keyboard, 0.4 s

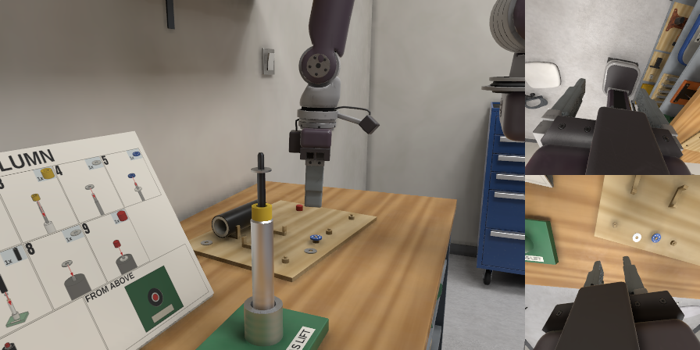R 87 213 762, -4 100 0, 15 1 99, 38. L 583 125 269, 0 100 0, -90 0 44, 94. Base. Camera 356, 0 22 98, 100 2 0

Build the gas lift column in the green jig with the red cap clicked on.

R> d14 f44 w77 e13
